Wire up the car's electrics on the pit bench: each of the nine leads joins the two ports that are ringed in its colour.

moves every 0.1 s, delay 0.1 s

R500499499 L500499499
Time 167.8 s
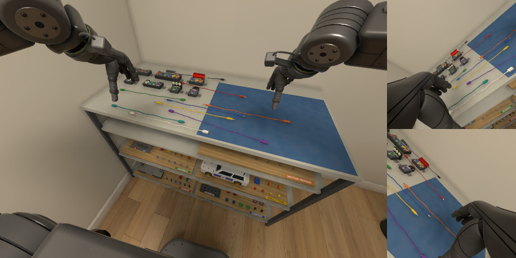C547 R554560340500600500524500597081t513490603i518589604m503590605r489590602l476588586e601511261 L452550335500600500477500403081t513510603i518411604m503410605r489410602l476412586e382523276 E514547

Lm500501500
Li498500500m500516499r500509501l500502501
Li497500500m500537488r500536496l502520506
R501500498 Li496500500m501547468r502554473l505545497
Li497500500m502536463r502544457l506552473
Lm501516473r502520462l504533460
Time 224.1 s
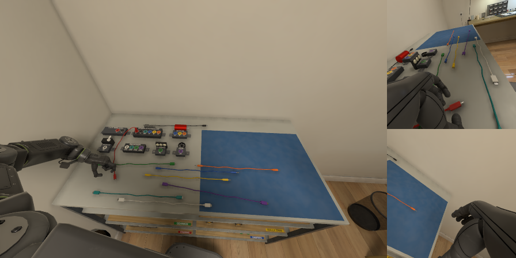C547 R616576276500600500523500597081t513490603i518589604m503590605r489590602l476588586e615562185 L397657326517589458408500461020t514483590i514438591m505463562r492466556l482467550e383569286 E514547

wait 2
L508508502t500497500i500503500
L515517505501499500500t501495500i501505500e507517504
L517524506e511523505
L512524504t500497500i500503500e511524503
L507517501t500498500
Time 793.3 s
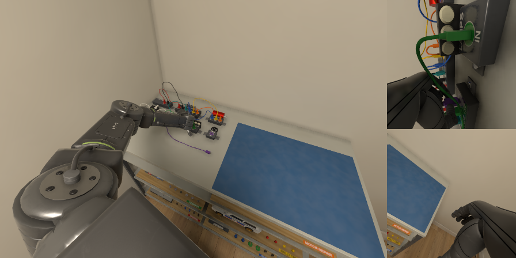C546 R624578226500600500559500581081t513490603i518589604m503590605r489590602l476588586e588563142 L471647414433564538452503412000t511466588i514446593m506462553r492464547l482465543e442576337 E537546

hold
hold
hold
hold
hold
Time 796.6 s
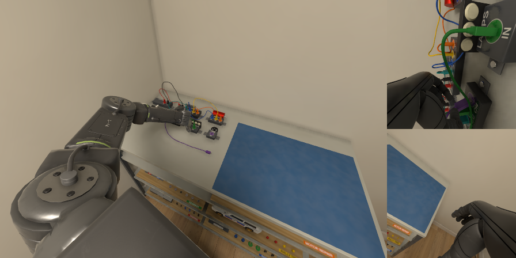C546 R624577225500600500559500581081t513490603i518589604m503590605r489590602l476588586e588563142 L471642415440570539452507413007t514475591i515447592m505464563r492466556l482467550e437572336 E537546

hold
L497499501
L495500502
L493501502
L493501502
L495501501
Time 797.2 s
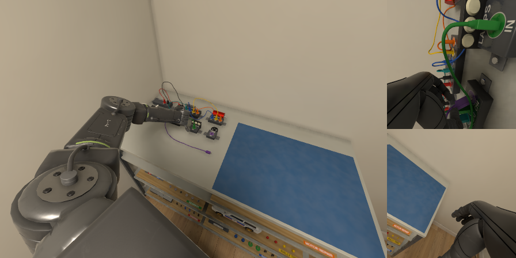C546 R624577225500600500559500581081t513490603i518589604m503590605r489590602l476588586e588563142 L469642416440570539452507413007t514475591i515447592m505464563r492466556l482467550e436572336 E537546

hold
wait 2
Lt500498500i500503500
Lt500496500i500505500
hold
Lt500497500i501505500
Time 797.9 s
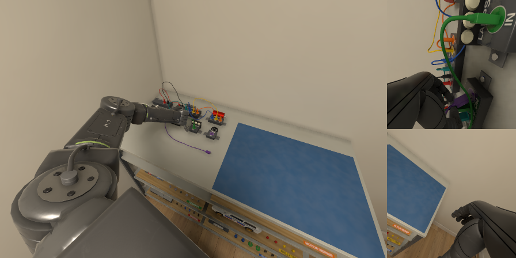C546 R624577225500600500559500581081t513490603i518589604m503590605r489590602l476588586e588563142 L469643416440570539452507413002t514472591i515450592m505464563r492466556l482467550e436572336 E537546

Lt500498500i501505500
Lt500498500i501505500
Lt501497500i500501500
Lt501498499i500504498m500500499
Lt501493496i501508495m500500498r500500498l500500499
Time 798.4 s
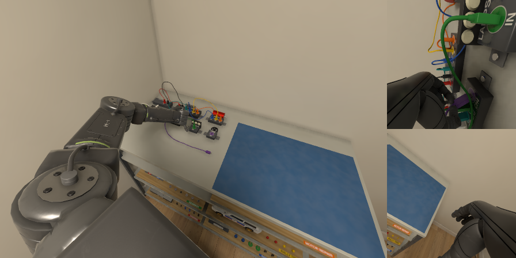C546 R624577226500600500559500581081t513490603i518589604m503590605r489590602l476588586e588563142 L469642416440570539452507413000t514470591i516453593m505463563r492466556l482467550e436572336 E537546

Lt502490494i502512493m500500497l500500498
Lm500500497r500500497
Lm500500497l501500498
Lm500500497r500500498l501500498
Lr500500498
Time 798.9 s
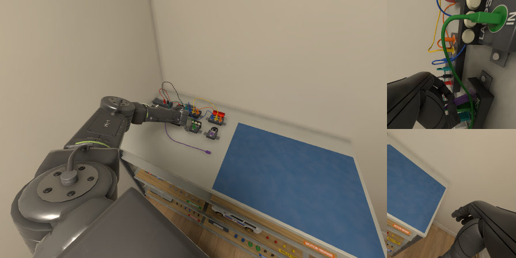C546 R624577226500600500559500581081t513490603i518589604m503590605r489590602l476588586e588563142 L469642416440570539452507413000t515467588i517454593m505463557r492466552l483467547e436572336 E537546

Li501512492m500500497r500500498l500500498
hold
Lm500500498r500500498l500500498
Lm500500498r500500498
Lt501494498i501509494l500499499
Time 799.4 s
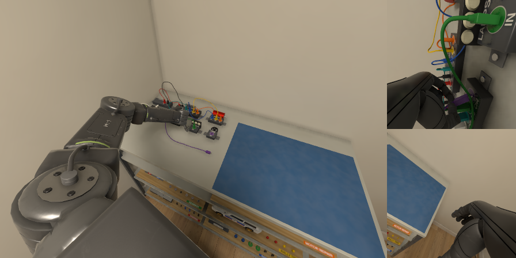C546 R624577225500600500559500581081t513490603i518589604m503590605r489590602l476588586e588563142 L469643416440570539452507413000t515467588i517455592m505463554r492467549l482467544e436572336 E537546

Lt500497499i500506496m500499498r500499498l500499499
Lt500498500
Ll500499499
Lt501497500i501506497r499499500
Lm500500501
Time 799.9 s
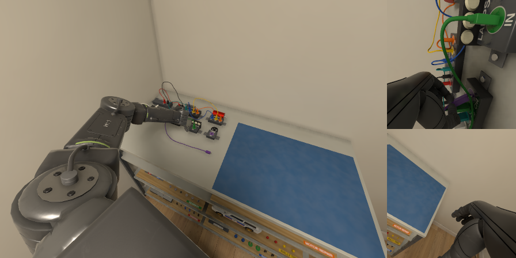C546 R624577225500600500559500581081t513490603i518589604m503590605r489590602l476588586e588563142 L469643416440570539452507413000t514468589i516455593m505462553r492465548l482465543e436572336 E537546

hold
hold
L499500499
L500500499
L502500498
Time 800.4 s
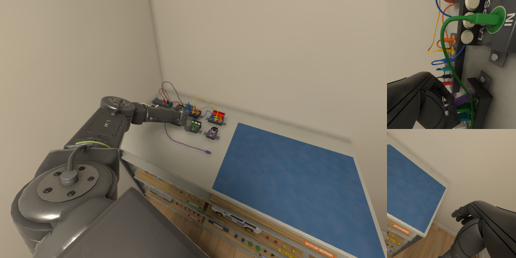C546 R624577225500600500559500581081t513490603i518589604m503590605r489590602l476588586e588563142 L469643416440570539452507413000t514468589i515455593m505462553r491465548l482465543e436572336 E537546

L504499497
L506499496
L507499496t501496499i502507495r500499499
L507499496t501495498i502508494
L506500497t502494498i502509494m500500499
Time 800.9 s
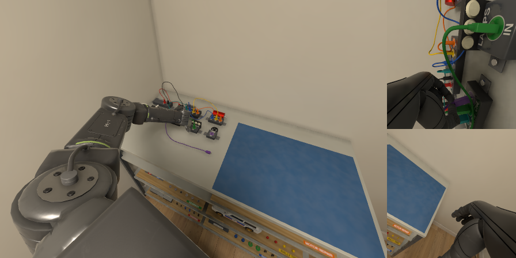C546 R624577226500600500559500581081t513490603i518589604m503590605r489590602l476588586e588563142 L472642415440570539452507413000t514468589i518455593m505462553r491464547l482465543e437572336 E537546

L505500498t501495498i500508494
L504499498t501497499i500506496
Li501506496
Lm500500501
hold
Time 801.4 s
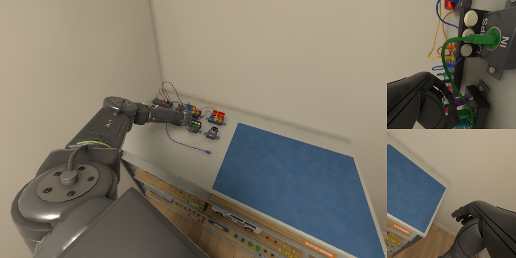C546 R624577225500600500559500581081t513490603i518589604m503590605r489590602l476588586e588563142 L473642414440570539452507413000t514468589i516455593m505463553r491464547l482465543e438573336 E537546

hold
L501498500504499504500t502494498i502508495
L502497501509498508500
L503497502512497511500i502509494
L502498503513497512500t501494498m500500499
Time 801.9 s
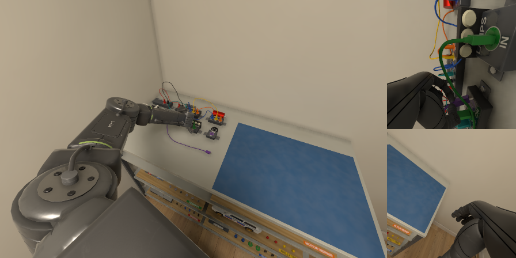C546 R624577225500600500559500581081t513490603i518589604m503590605r489590602l476588586e588563142 L474641415435563543453511412000t514467589i517455593m505462553r491464547l482465543e441574336 E537546

L501499501513497511500
L499499499513498511500
L498500499509498508500
hold
L499502499
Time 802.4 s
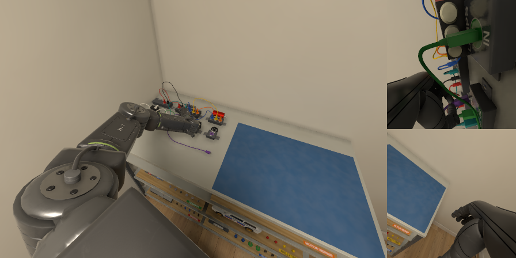C546 R624577225500600500559500581081t513490603i518589604m503590605r489590602l476588586e588563142 L473641415426546548454517413000t514467589i516455593m505463553r491464547l482465543e447579336 E537546

L500502499500500499500
L500501499498501495500
L501500499496502491500t502493498e491492501
L501500498494503488500t502491496i502511492
L502500498493503487500t503490495i503513491
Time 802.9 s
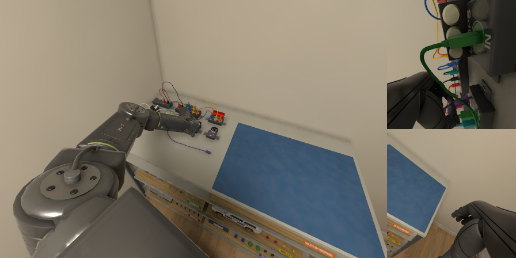C546 R624577226500600500559500581081t513490603i518589604m503590605r489590602l476588586e588563142 L474641415430553548454518413000t514467589i516455593m505463553r491464547l482465543e445577337 E537546

L502500498492503486500t502491496i502512492
L502500498493503487500t502490495i502513491
L501500499495502490500t503488494i503514490
Lt503487493i503516488
L500500499t503485492i503517487
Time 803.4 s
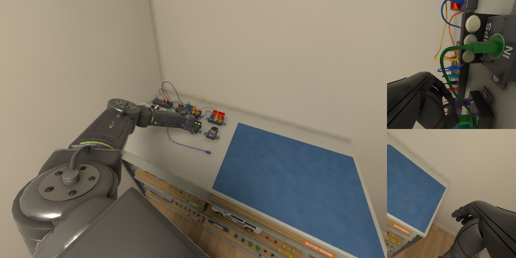C546 R624577226500600500559500581081t513490603i518589604m503590605r489590602l476588586e588563142 L475642415442568545454518413000t514467589i516455593m505463552r491464547l482465543e439574336 E537546

hold
hold
Lt503488493i503515489
Lt502492497i502511493r500499499
Lt502494498i502509494
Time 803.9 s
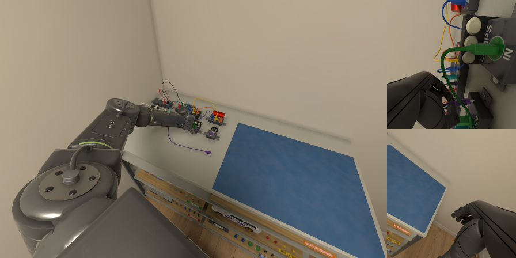C546 R624577225500600500559500581081t513490603i518589604m503590605r489590602l476588586e588563142 L475642414442568545454518413000t514467589i516456593m505463552r491464547l482465543e439574336 E537546

hold
Li502509494
hold
hold
L499498500
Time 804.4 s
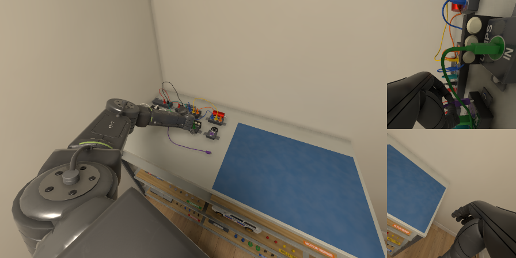C546 R624577225500600500559500581081t513490603i518589604m503590605r489590602l476588586e588563142 L475642415442568545454518413000t514467589i516455593m505463552r491463547l482465543e439574336 E537546

L499497500501504500500
L499497501503510500500
L499498501504516501500
L499499501505520501500
L498499501505522501500
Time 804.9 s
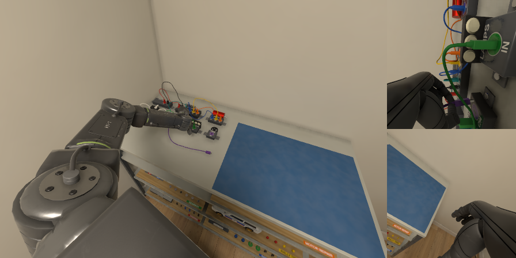C546 R624577225500600500559500581081t513490603i518589604m503590605r489590602l476588586e588563142 L476641416451565558439521424000t514467589i516455593m505463552r491463547l482465543e434573335 E537546

L498500501505522501500t502493497i502510493
L498500501505522501500t502491496i502511492
L498500500505521501500t503490495i503513491e485497495
L497499500505522501500t503488494i503514490
L497499499505522500500t503487493i503515488
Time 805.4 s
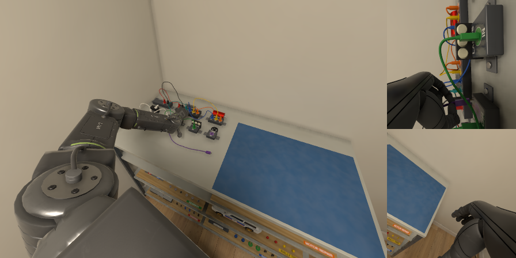C546 R624577226500600500559500581081t513490603i518589604m503590605r489590602l476588586e588563142 L476640417471559575418525449000t514467589i516456593m505463552r491463547l482465543e427572333 E537546

L496500499505522500500t502488494i503514490
L497500498505521501500t503487493i504515489
L497501499505517501500t503486492i504516487
L498502499503511501500t503487493i504515489
L499502499t502492497i502510493
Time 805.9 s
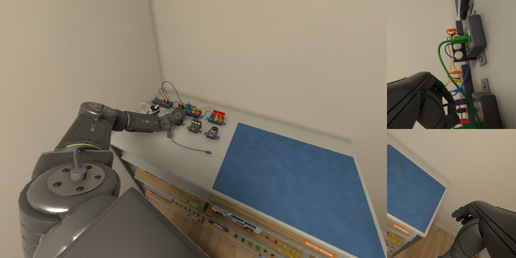C546 R624577226500600500559500581081t513490603i518589604m503590605r489590602l476588586e588563142 L475641417490554583408527471000t514467588i516456592m505463552r491463547l482465543e423574330 E537546

L500502499t502494498i502508495
L500502499498500498500
L500502499493500495500i502510494
L500501499489500493500t502492496i502511492
L500501499486499492500t503490495i503513491
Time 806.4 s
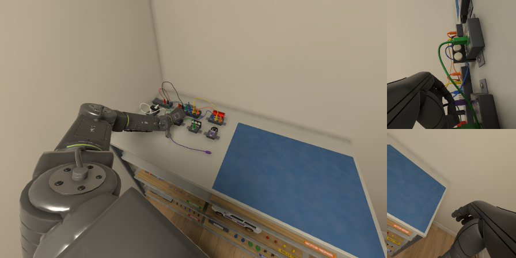C546 R624577226500600500559500581081t513490603i518589604m503590605r489590602l476588586e588563142 L475641417493559580409529471000t513467589i516455593m505463552r491463547l482465543e422574330 E537546

L500501499486499491500t503488494i503514490
L500501499486499491500t503487493i503516488
L499501499488500492500t504486492i504517487
hold
hold
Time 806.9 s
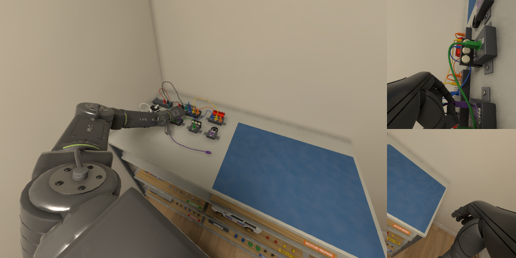C546 R624577226500600500559500581081t513490603i518589604m503590605r489590602l476588586e588563142 L476642417500573568412533465000t513466588i516456592m505463552r491463547l482465543e421573330 E537546

hold
hold
L500501498
hold
L500500498
L500499498
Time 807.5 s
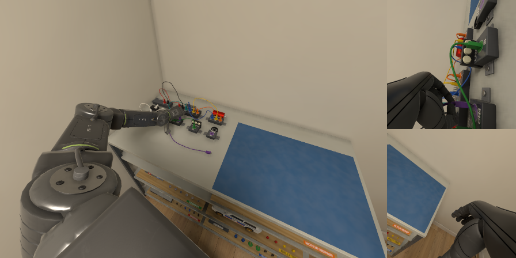C546 R624577226500600500559500581081t513490603i518589604m503590605r489590602l476588586e588563142 L476642417501574568413533465000t513466588i516456592m505463552r491463547l482465543e421573329 E537546

hold
L499497499t505488494i503511492
L498497497t504492497i501507496e500495502
L497498496t504494499i501505498e499495501
L496498496
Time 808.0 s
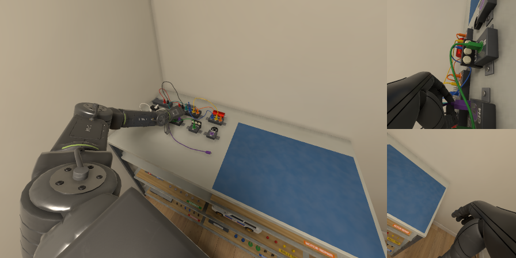C546 R624577226500600500559500581081t513490603i518589604m503590605r489590602l476588586e588563142 L475642416501574567413533465000t511466589i517459590m505463552r491463547l482465543e421572329 E537546

L495499496i501506496
L495499498
L495500500
L496499501
hold
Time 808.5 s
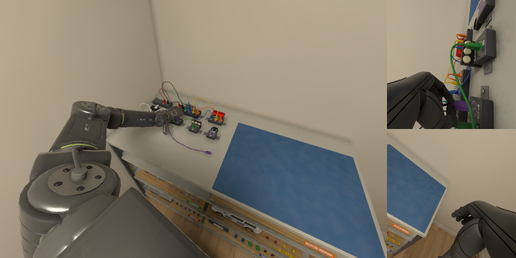C546 R624577226500600500559500581081t513490603i518589604m503590605r489590602l476588586e588563142 L474642415501574567413533465000t511466589i517459591m505463552r491463547l482465543e420572329 E537546

hold
L499499499
hold
hold
L501499502499493500500
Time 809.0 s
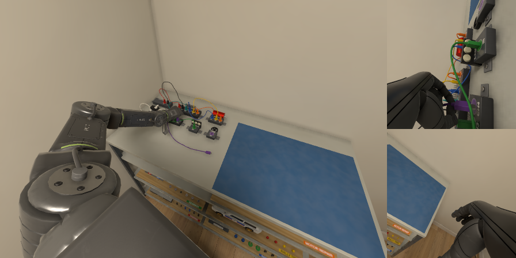C546 R624577226500600500559500581081t513490603i518589604m503590605r489590602l476588586e588563142 L473642416501574567413533465000t511466589i517459591m505463552r491463547l482465543e419572329 E537546

L502499504497487501500
L502500505495481502500
L502501505494478503500t504493497
L501502505494477504500t505491496i502508494
L500502505494476504500t505489495i502510493
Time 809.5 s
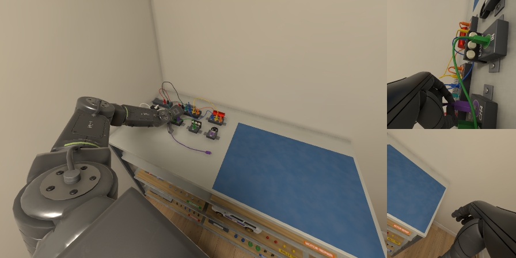C546 R624577226500600500559500581081t513490603i518589604m503590605r489590602l476588586e588563142 L474642418483577561424529442000t511466589i516459591m505463552r491463547l482465543e425568333 E537546

L500501505494476504500t505488494i502511492
L500501504494476503500t505487493i503512491
L500500503494476503500t505485491i503514489e531494512
L500500503494476503500
L499499502494476503500
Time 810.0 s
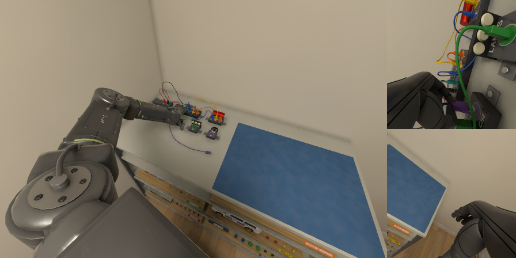C546 R624577225500600500559500581081t513490603i518589604m503590605r489590602l476588586e588563142 L473643419461581544447520418000t511465589i517459590m505463552r491463547l482465543e437565338 E537546

L497500500494476503500
L496500499494477503500
L496500498495477503500
L496500498495477503500
L496500498495476503500t506487492i503511491
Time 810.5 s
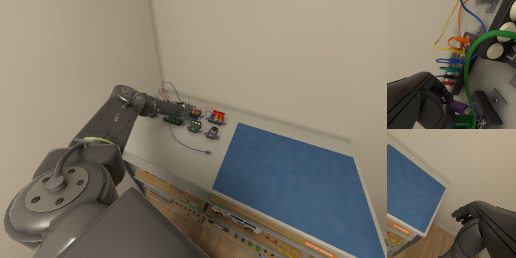C546 R624577225500600500559500581081t513490603i518589604m503590605r489590602l476588586e588563142 L471643419446582521477510403000t511460586i518466586m505463552r491463547l482465543e448566340 E537546

L496500498494476503500t506490495i502507495
L496500498494477503500
L496500497495477503500t507489494
L497499497495477503500i502507495
L497500496496482503500i502507494
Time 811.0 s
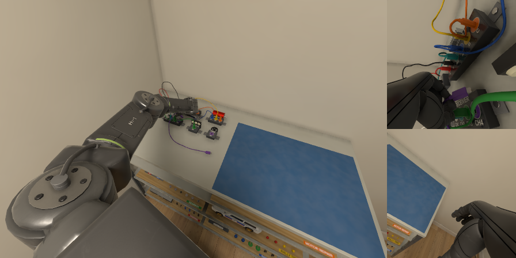C546 R624577225500600500559500581081t513490603i518589604m503590605r489590602l476588586e588563141 L469643418440580495511502401000t510459587i518467586m505463552r491463547l482465543e464573338 E537546

hold
hold
hold
Lt506492496i501504497
Lt505497499i500501500
